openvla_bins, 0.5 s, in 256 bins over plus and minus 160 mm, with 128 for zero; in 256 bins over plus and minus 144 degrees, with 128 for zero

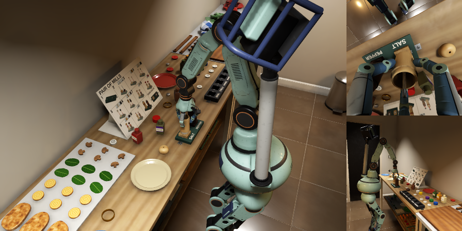R 61 30 1527, 0 78 63, -98 11 -14, 45, tips 0 -30 146, 26 15 147, -28 16 146. Base. Camera 1088, -1 -78 -63

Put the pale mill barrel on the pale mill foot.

129 134 133 128 128 128 55 128 128 128 128 128 128 128 128 128 128 128 128
